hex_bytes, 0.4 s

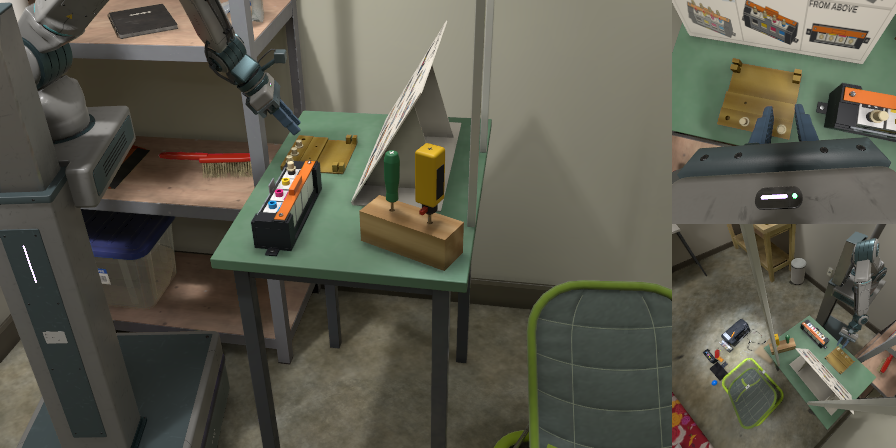R -140 744 1562, 58 81 2, 4 0 -100, 28. Base. Camera 856, -3 54 84, 100 6 0

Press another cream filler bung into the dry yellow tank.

7224809BC9A38595A7BDB800800800
